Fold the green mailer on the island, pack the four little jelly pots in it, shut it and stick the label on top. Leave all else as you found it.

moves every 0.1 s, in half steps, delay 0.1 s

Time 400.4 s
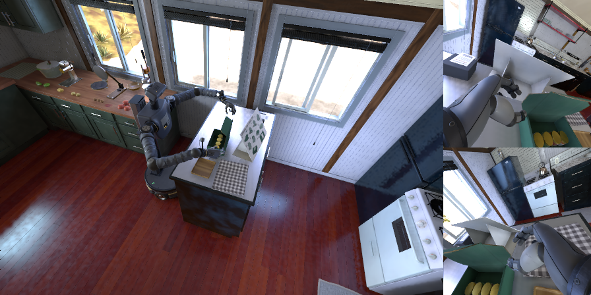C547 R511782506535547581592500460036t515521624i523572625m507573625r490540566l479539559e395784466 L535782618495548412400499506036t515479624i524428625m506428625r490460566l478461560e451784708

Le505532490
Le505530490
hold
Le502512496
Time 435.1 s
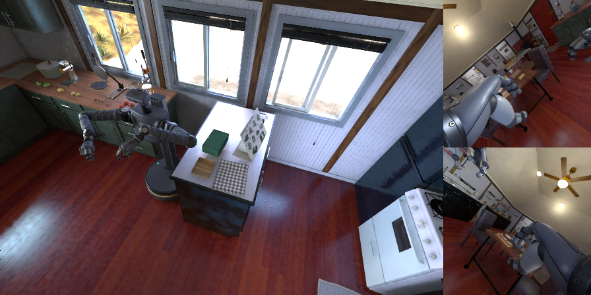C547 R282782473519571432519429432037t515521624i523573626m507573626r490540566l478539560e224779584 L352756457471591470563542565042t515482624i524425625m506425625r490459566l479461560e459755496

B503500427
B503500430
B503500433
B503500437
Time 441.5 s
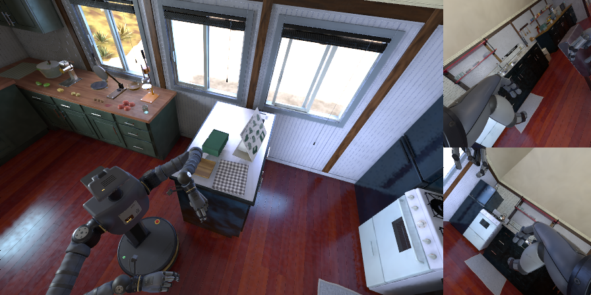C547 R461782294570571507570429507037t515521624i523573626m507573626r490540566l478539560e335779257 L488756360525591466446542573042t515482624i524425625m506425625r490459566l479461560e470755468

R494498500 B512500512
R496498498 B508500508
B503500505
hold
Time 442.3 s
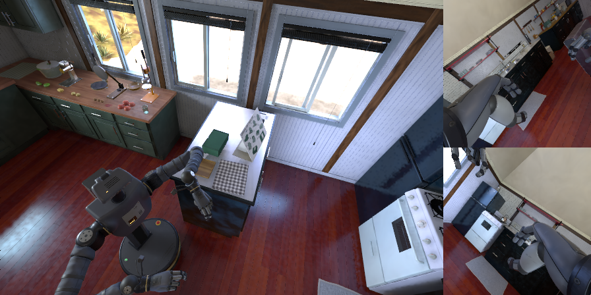C547 R467781295570571508570429508037t515521624i523573626m507573626r490540566l478539560e345779253 L493756362526591467444542571042t515482624i524425625m506425625r490459566l479461560e472755469

hold
hold
hold
B502500500
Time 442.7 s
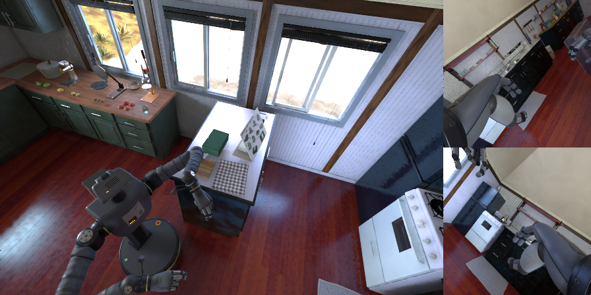C547 R467781295570571509570429509037t515521624i523573626m507573626r490540566l478539560e346779253 L493756362526591467444542571042t515482624i524425625m506425625r490459566l479461560e472755469

B505500501
B510500503
B516500504
B521500504
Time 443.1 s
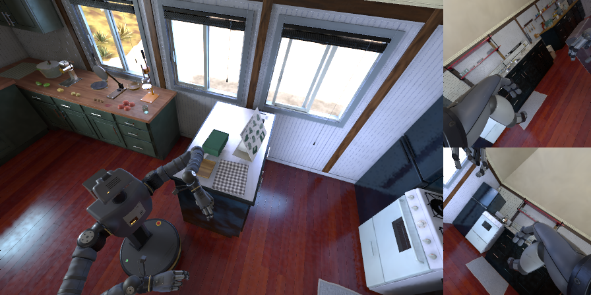C547 R471781295570571509570429510037t515521624i523573626m507573626r490540566l478539560e349779252 L495756362527591467443543570042t515482624i524425625m506425625r490459566l479461560e473755469

B525500504
B529500505
B534500507
B539500509
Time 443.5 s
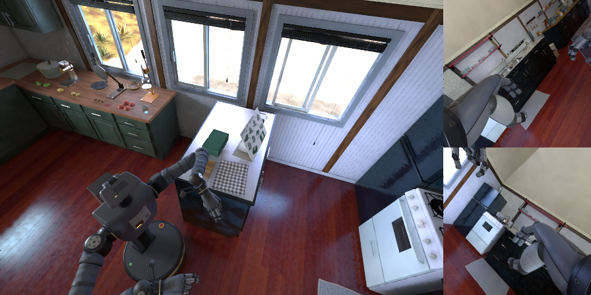C547 R483781291570571511570429511037t515521624i523573626m507573626r490540566l478539560e361779246 L506756359528591468441542569042t515482624i524425625m506425625r490459566l479461560e481755466

B543500511
B547500513
B551500515
B554500517
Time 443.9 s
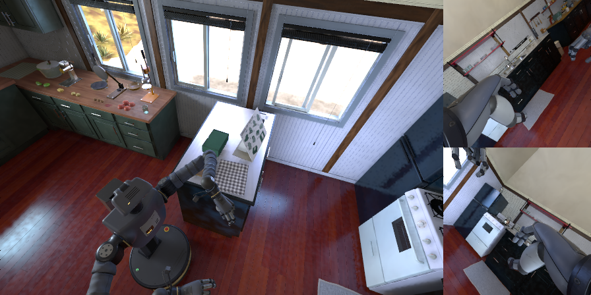C547 R504781286569571514569429514037t515521624i523573626m507573626r490540566l478539560e383779237 L524756355529591469439542567042t515482624i524425625m506425625r490459566l479461560e494755461

B557501518
B560501520
B563501519
B566501520
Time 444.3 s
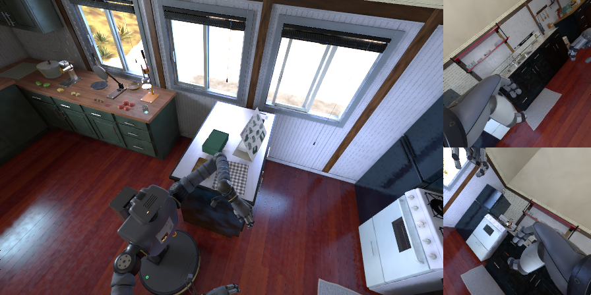C547 R532781282569571518568429518037t515521624i523573626m507573626r490540566l478539560e413779226 L548756351530591470435542563042t515482624i524425625m506425625r490459566l479461560e511755456

B568501521
B570501522
R501500502 B571501522
B572501523
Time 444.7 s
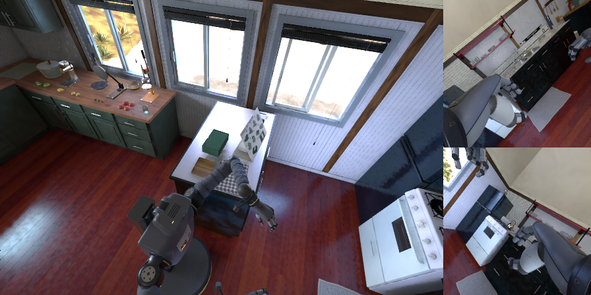C547 R565781278567571522567429522037t515521624i523573626m507573626r490540566l478539560e449779215 L577756348532591472431542559042t515482624i524425625m506425625r490459566l479461560e533755451

B573502524
B574502524
B575502522
B575501521
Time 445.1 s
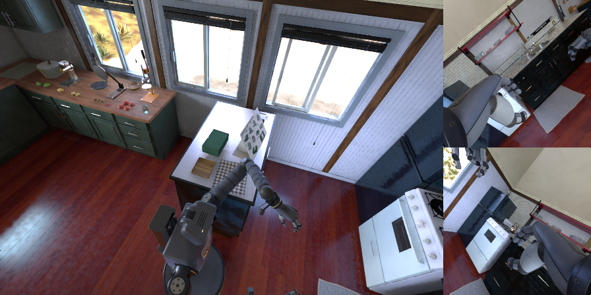C547 R601781277565571527565429527037t515521624i523573626m507573626r490540566l478539560e490779205 L607756348534591475427542554042t515482624i524425625m506425625r490459566l479461560e556755447

B574502523
L498500501 B573502523
B572502522
B570501520
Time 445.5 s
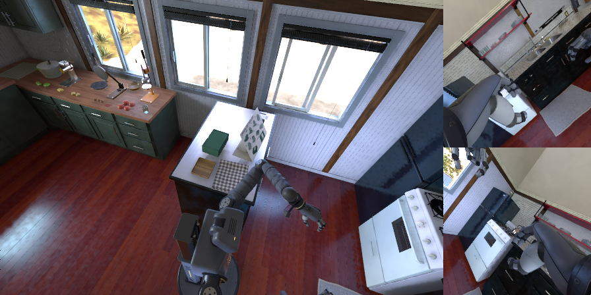C547 R637781278563571531563429531037t515521624i523573626m507573626r490540566l478539560e531779199 L638756349536591477423542548042t515482624i524425625m506425625r490459566l479461560e580755445

B568501521
B567502521
B565502521
B562501518
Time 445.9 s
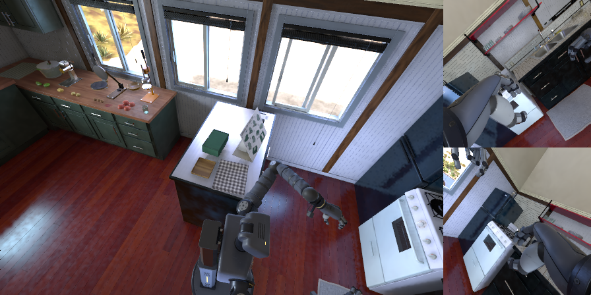C547 R669781281561571536561429535037t515521624i523573626m507573626r490540566l478539560e569779195 L666756353537591480420542543042t515482624i524425625m506425625r490459566l479461560e602755444

L500500500 B558501516
B555501517
B552501516
B549501515
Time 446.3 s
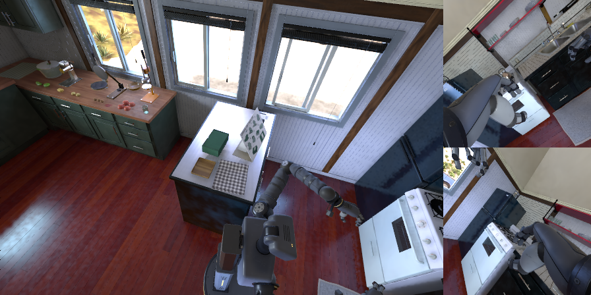C547 R697782285559571539559429539037t515521624i523573626m507573626r490540566l478539560e602779195 L690756356538591482418542539042t515482624i524425625m506425625r490459566l479461560e622755444

B545501514
B541501512
B536501510
B532500508
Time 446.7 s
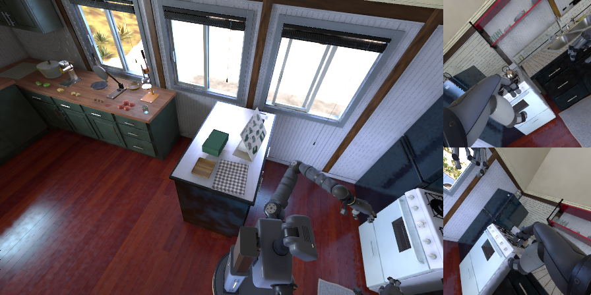C547 R718782290557571541558429541037t515521624i523573626m507573626r490540566l478539560e628779195 L708757361539591483417542535042t515482624i524425625m506425625r490459566l479461560e637755445

B527500506
B522500506
B518500506
B513500505
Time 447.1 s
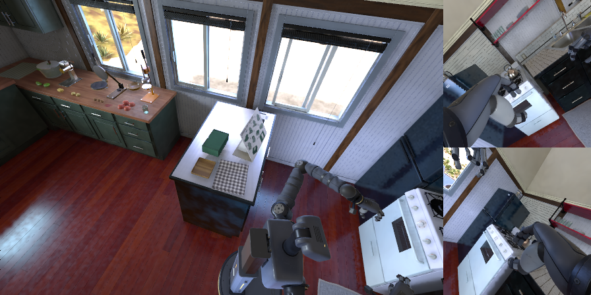C547 R730782292557571542557429542037t515521624i523573626m507573626r490540566l478539560e644779196 L719757363539591484416542534042t515482624i524425625m506425625r490459566l479461560e646755446

B508500504
hold
hold
hold
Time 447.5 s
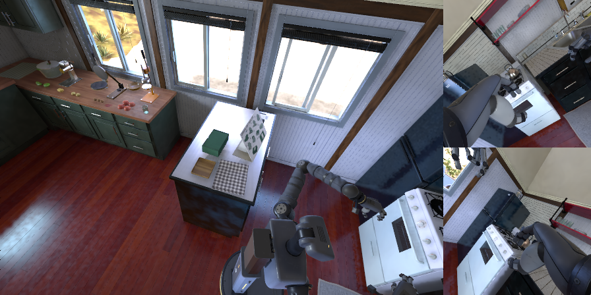C547 R733782293556571543557429543037t515521624i523573626m507573626r490540566l478539560e648779196 L721756364539591484416542533042t515482624i524425625m506425625r490459566l479461560e649755447

B501500501
B504500504
B509500510
B513500516
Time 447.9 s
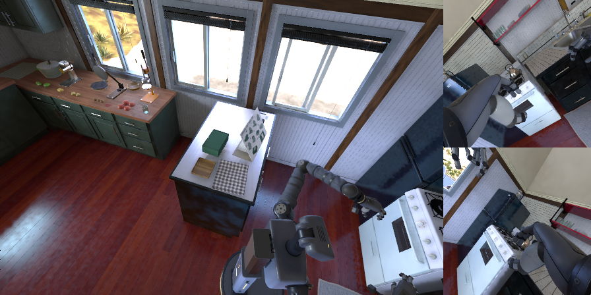C547 R734781294556571543556429543037t515521624i523573626m507573626r490540566l478539560e650779196 L721756365540591485415542532042t515482624i524425625m506425625r490459566l479461560e649755447

B517500520
B521500525
R501500502 L501500502 B525501531
B529501536
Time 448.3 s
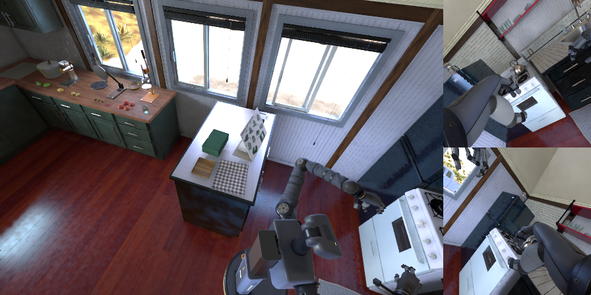C547 R744781305553571547553429547037t515521624i523573626m507573626r490540566l478539560e665779200 L726756374541591488413542526042t515482624i524425625m506425625r490459566l479461560e649755450

B533501539
B537501543
R501502502 L501502502 B541502550
B544502555
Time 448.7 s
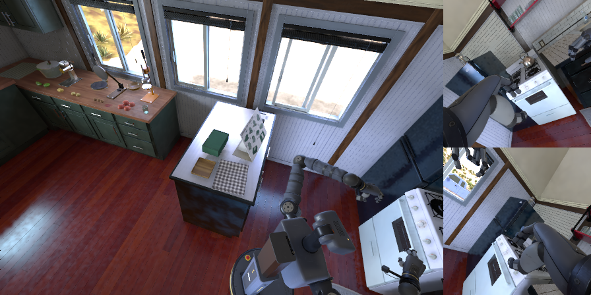C547 R760781325546571553546429553037t515521624i523573626m507573626r490540566l478539560e693779211 L734756392542591493411542515042t515482624i524425625m506425625r490459566l479461560e647755457

R501500504 B547502558
L500500503 B550503561
B553503566
R500500503 B556504569
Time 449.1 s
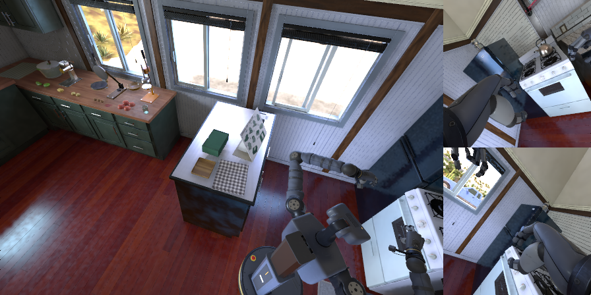C547 R778781358536571561536429561037t515521624i523573626m507573626r490540566l478539560e732779232 L740756418542591501409542498042t515482624i524425625m506425625r490459566l479461560e643755466

B558504571
B560504574
L497500503 B562505576
R498500501 B564505579
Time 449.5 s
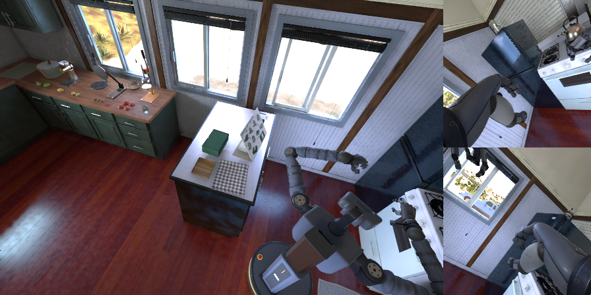C547 R792781401521571567521429567037t515521624i523573626m507573626r490540566l478539560e774779268 L741756451541591510412542478042t515482624i524425625m506425625r490459566l479461560e636755476

B566505579
B567505581
B567506584
B568506584
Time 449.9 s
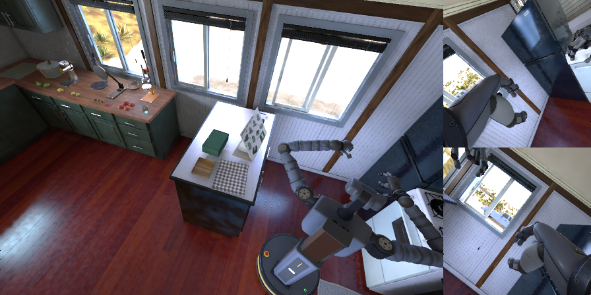C547 R795782452504571571504429571037t515521624i523573626m507573626r490540566l478539560e811779318 L734756488537591520420542457042t515482624i524425625m506425625r490459566l479461560e625755485

B569506583
B569506583
B569506584
B568506583
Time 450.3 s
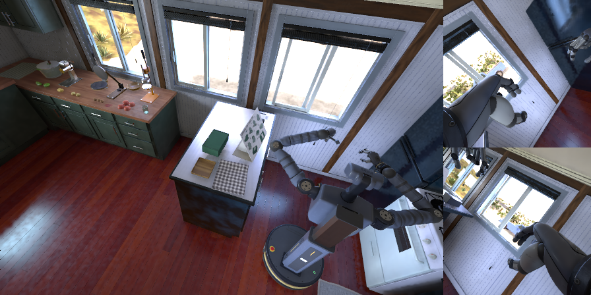C547 R785782504485571569485429569037t515521624i523573626m507573626r490540566l478539560e835779379 L716756523531591529434542438042t515482624i524425625m506425625r490459566l479461560e612755492

B567506582
B566506580
B566506578
B564506576
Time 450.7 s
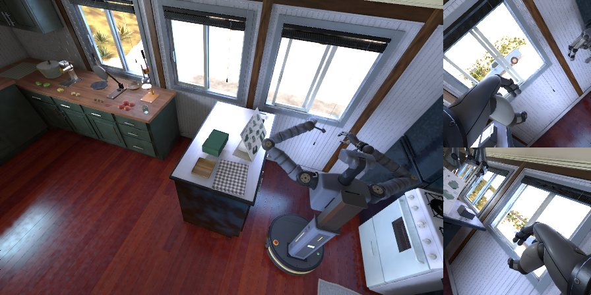C547 R762781550468571563468429563037t515521624i523573626m507573626r490540566l478539560e843779443 L690756551522591536452542423042t515482624i524425625m506425625r490459566l479461560e598755495

B562505574
B560505570
B558505567
L499500498 B555504564
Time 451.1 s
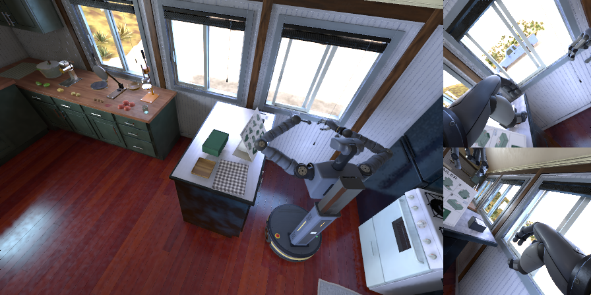C547 R730782587454571553454429554037t515521624i523573626m507573626r490540566l478539560e835779502 L661756571513591540472542414042t515482624i524425625m506425625r490459566l479461560e584755494

B552504559
B550503556
B547503552
B543502548
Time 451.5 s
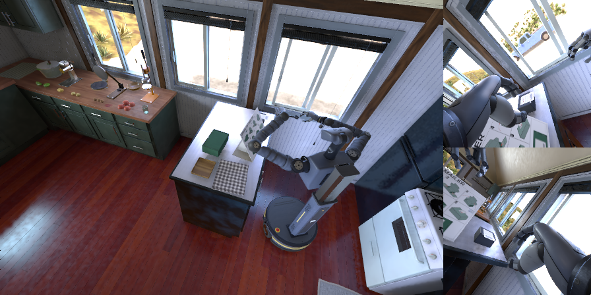C547 R698781611444571543444429544037t515521624i523573626m507573626r490540566l478539560e816779550 L633756582505591542490542410042t515482624i524425625m506425625r490459566l479461560e573756491

B540502544
R503498497 B537502539
L502498499 B533501535
B528501530
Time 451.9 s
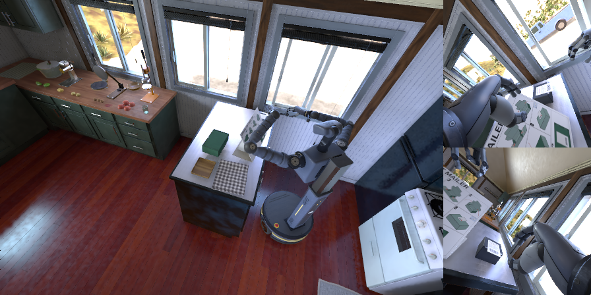C547 R671782625438571534438429535037t515521624i523573626m507573626r490540566l478539560e796779584 L611757586499591542504542409042t515482624i524425625m506425625r490459566l479461560e565756487

B524501526
B521501521
L503498497 B517500516
R503500500 B513500512
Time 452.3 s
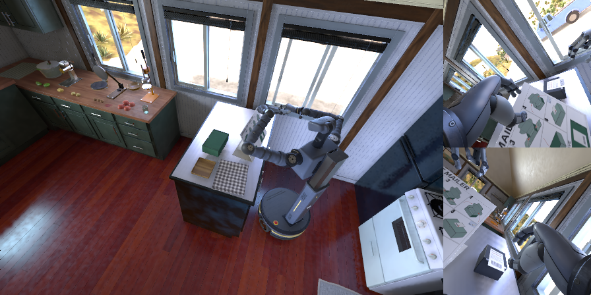C547 R655781631436571529435429529037t515521624i523573626m507573626r490540566l478539560e782779603 L598756587495591542511542410042t515482624i524425625m506425625r490459566l479461560e561755484

B508500509
B504500505
hold
hold
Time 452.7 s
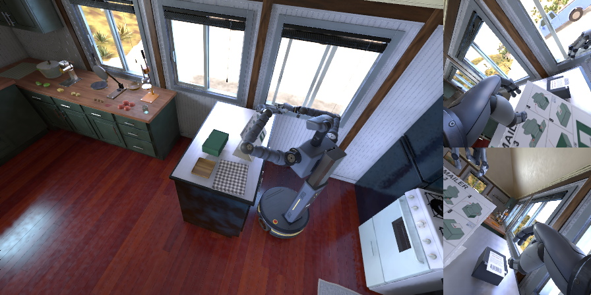C547 R651782634435571528435429528037t515521624i523573626m507573626r490540566l478539560e777779608 L596756589494591542513542410042t515482624i524425625m506425625r490459566l479461560e559755485

hold
R500500500
hold
L500500500
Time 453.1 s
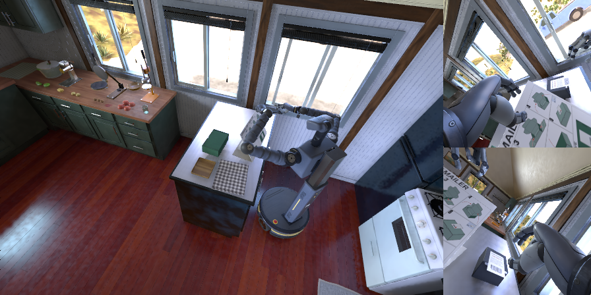C547 R651782633435571528435429528037t515521624i523573626m507573626r490540566l478539560e777779608 L595756588494591542513542410042t515482624i524425625m506425625r490459566l479461560e559755485

hold
hold
R501504502
R506530516500498500500
R512556532500496500500
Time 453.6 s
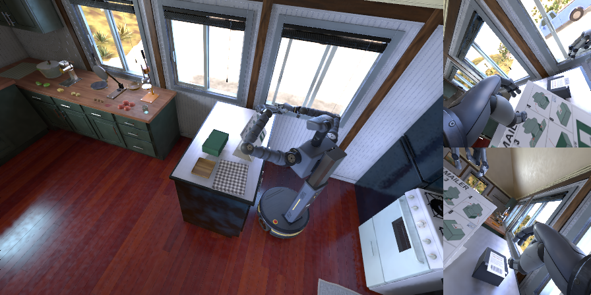C547 R651782633435571528435429528037t515521624i523573626m507573626r490540566l478539560e777780608 L595756588494591542513542410042t515482624i524425625m506425625r490459566l479461560e559755484

R513566539500496500500
R506564540500496500500
R478558532500494500500
R451548523
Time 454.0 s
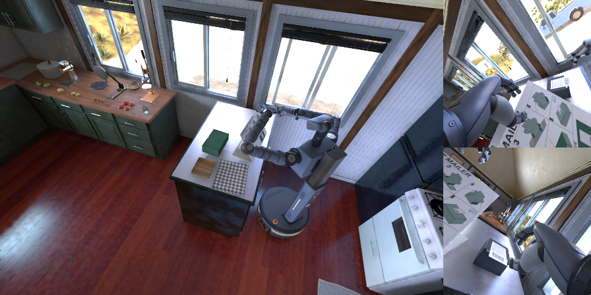C547 R653795641434571526434429526037t515521624i523573626m507573626r490540566l478539560e779784607 L596756588494591542513542410042t515482624i524425625m506425625r490459566l479461560e559755484

R449538518500498500500
R461528513500498500500
R480514507
hold
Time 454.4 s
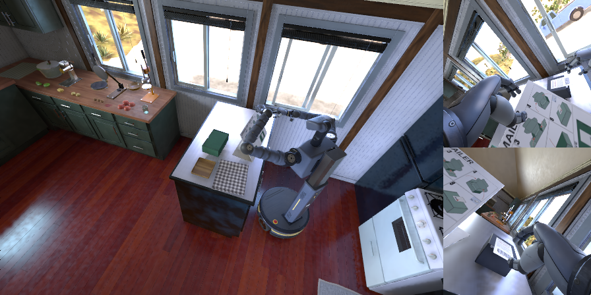C547 R643804645434571524433429524037t515521624i523573626m507573626r490540566l478539560e770789612 L595757588494591542513542410042t515482624i524425625m506425625r490459566l479461560e559755484

hold
hold
hold
hold
R493512504t500501500i500499500m500499500
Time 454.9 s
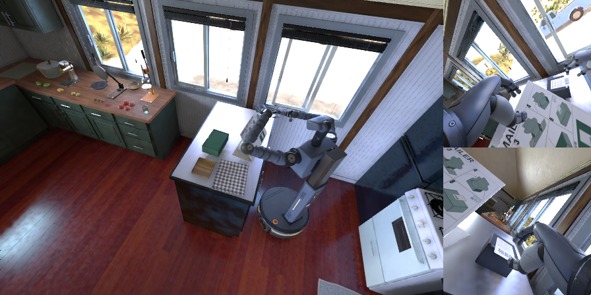C547 R642804645433571524433429524037t515521624i523573626m507573626r490540566l478539560e769790612 L595756588494591542513542410042t515482624i524425625m506425625r490459566l479461560e559755484

R484526509
R479532510
R479532510t500503500i500497500m500497500
R479528510t500505499i500497499m500497499l501500499
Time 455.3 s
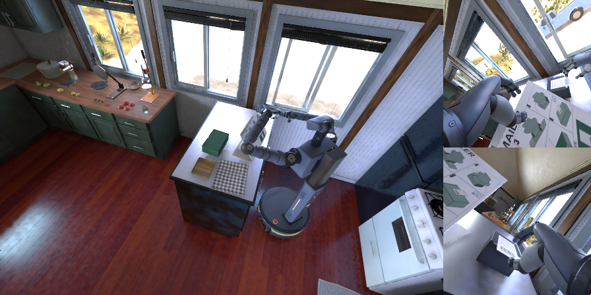C547 R640809647433571524433429524035t515522624i523572626m506572626r490540566l478539560e766793613 L595756588494591542513542410042t515482624i524425625m506425625r490459566l479461560e559755484

R479524510t500503500i500496500m500496500l501500500
R483516504t500504500i500495500m500495500
R490508504t500507500i500492500
Rt500503500i500495500m500495500
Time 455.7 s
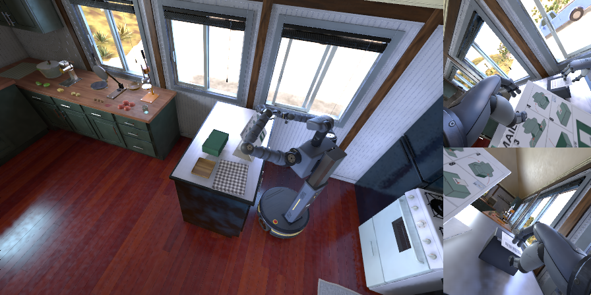C547 R635814649433571524433429524026t515526624i523567625m506567625r490540566l479539560e761797614 L595756588494591542513542410042t515482624i524425625m506425625r490459566l479461560e559755484

R500498500t500503500i500495500m500495500
R502496499t500503500i500495500m500495500
R502494499i500495500m500495500
R500494500t500504500i500495500m500495500
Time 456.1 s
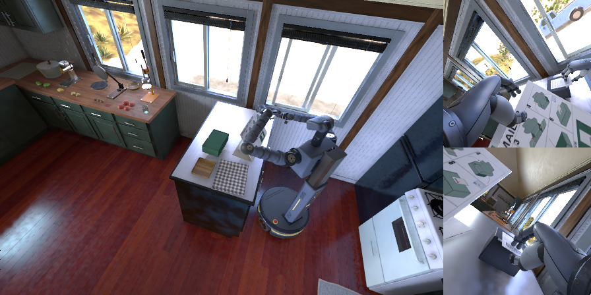C547 R635814649433571524433429524015t515531624i524560626m506561625r490540566l479539560e761797614 L595756588494591542513542410042t515482624i524425625m506425625r490459566l479461560e559755484

R500496500t500504500i500495500m500495500
R498496501i500494500m500494500
R498492501t500504500i500495500m500494500
R496488501t500501500i500498499m500499499
